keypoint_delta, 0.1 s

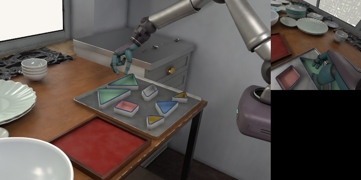R -20 467 1172, 6 92 -39, -100 8 4, 18, tips 15 31 125, 24 63 126, 6 63 125, -10 40 66, -22 39 59. Base. Camera 1435, 4 42 90, 100 -8 0

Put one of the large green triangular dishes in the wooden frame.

R444513476525506547534512541t500500500i500500500m500500500r500500499l500500500 B500500500
